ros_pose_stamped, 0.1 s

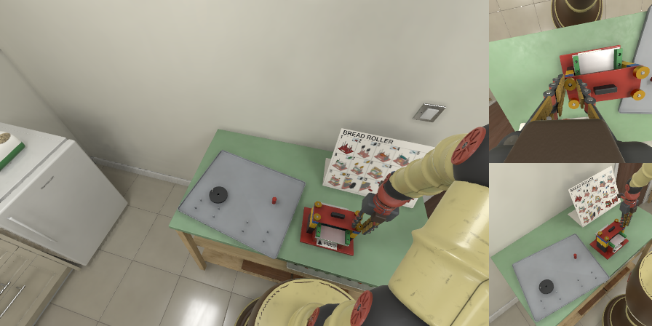R 356 -268 172, 0 0 -100, 44 90 0, 25. Base. Camera 50 184 975, 62 -4 -79, -6 -100 0
pose: {position: {x: 0.3556, y: -0.2684, z: 0.1722}, orientation: {x: 0.227, y: 0.974, z: -0.001, w: 0.001}}
gripper: {position: 0.0249}
base: {forward: 0.0000, left: 0.0000, turn_left: 0.000}

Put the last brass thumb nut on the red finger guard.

pose: {position: {x: 0.3553, y: -0.2681, z: 0.1698}, orientation: {x: 0.255, y: 0.967, z: 0.000, w: 0.000}}
gripper: {position: 0.0361}
